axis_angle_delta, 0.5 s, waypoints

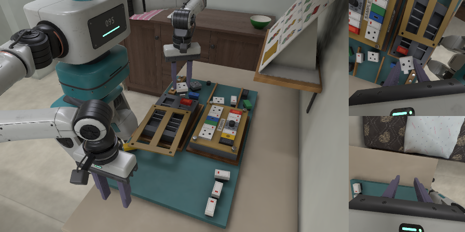R 410 -429 102, 1 0 -100, -100 -3 -1, 50. L 377 93 123, 0 1 -100, -83 -55 -1, 44. Base. Camera 683 -689 658, -30 71 -64, 92 39 0

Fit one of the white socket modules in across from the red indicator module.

right position: -0.1 0.0 -0.2; rotation: 0.30 0.95 -0.02 0.1
left position: -3.8 -4.3 -0.3; rotation: 0.01 0.01 -1.00 31.9; gripper: 3.4
base: 0.0 0.0 0.0
